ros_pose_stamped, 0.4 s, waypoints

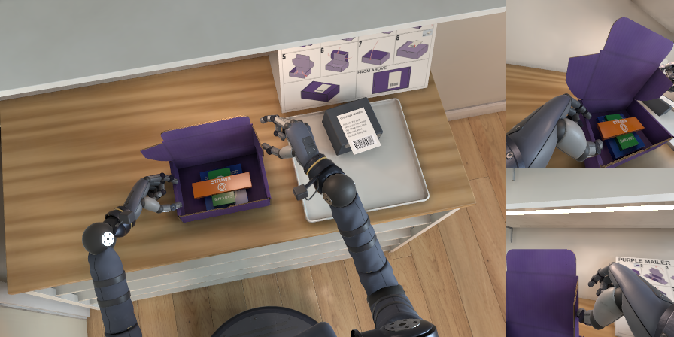R 596 -113 993, 54 61 -58, 80 -15 58, 29, tips 15 17 124, 15 78 125, 6 44 74, -10 40 66, -21 39 60. L 544 131 880, -5 -82 -56, -100 7 -1, 29, tips 16 -16 124, 14 -77 126, 6 -44 74, -10 -40 66, -21 -39 59. Base. Camera 152 39 2115, 31 -9 -95, -25 -97 1
right_pose: {position: {x: 0.5964, y: -0.1134, z: 0.9926}, orientation: {x: -0.606, y: -0.651, z: -0.457, w: 0.009}}
right_gripper: {position: 0.0290}
right_thumb: {thumb_x: 0.0153, thumb_y: 0.0168, thumb_z: 0.1244}
right_index: {index_x: 0.0152, index_y: 0.0777, index_z: 0.1253}
right_middle: {middle_x: 0.0061, middle_y: 0.0438, middle_z: 0.0743}
right_ring: {ring_x: -0.0098, ring_y: 0.0401, ring_z: 0.0662}
right_little: {little_x: -0.0213, little_y: 0.0390, little_z: 0.0597}
left_pose: {position: {x: 0.5436, y: 0.1306, z: 0.8798}, orientation: {x: 0.602, y: -0.647, z: 0.321, w: 0.339}}
left_gripper: {position: 0.0289}
left_thumb: {thumb_x: 0.0159, thumb_y: -0.0165, thumb_z: 0.1244}
left_index: {index_x: 0.0145, index_y: -0.0771, index_z: 0.1256}
left_middle: {middle_x: 0.0064, middle_y: -0.0436, middle_z: 0.0738}
left_ring: {ring_x: -0.0099, ring_y: -0.0400, ring_z: 0.0660}
left_little: {little_x: -0.0214, little_y: -0.0387, little_z: 0.0594}
base: {forward: 0.0000, left: 0.0000, turn_left: 0.000}

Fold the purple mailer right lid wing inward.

right_pose: {position: {x: 0.6032, y: -0.1081, z: 0.9851}, orientation: {x: -0.591, y: -0.665, z: -0.431, w: 0.147}}
right_gripper: {position: 0.0309}
right_thumb: {thumb_x: 0.0170, thumb_y: 0.0154, thumb_z: 0.1247}
right_middle: {middle_x: 0.0060, middle_y: 0.0438, middle_z: 0.0737}
right_ring: {ring_x: -0.0098, ring_y: 0.0400, ring_z: 0.0662}
right_little: {little_x: -0.0206, little_y: 0.0386, little_z: 0.0599}
left_pose: {position: {x: 0.5433, y: 0.1308, z: 0.8668}, orientation: {x: 0.603, y: -0.650, z: 0.314, w: 0.339}}
left_gripper: {position: 0.0313}
left_thumb: {thumb_x: -0.0016, thumb_y: -0.0150, thumb_z: 0.1229}
left_index: {index_x: 0.0132, index_y: -0.0785, index_z: 0.1256}
left_middle: {middle_x: 0.0064, middle_y: -0.0436, middle_z: 0.0739}
left_ring: {ring_x: -0.0100, ring_y: -0.0401, ring_z: 0.0657}
left_little: {little_x: -0.0207, little_y: -0.0390, little_z: 0.0589}
base: {forward: -0.0002, left: 0.0000, turn_left: 0.000}
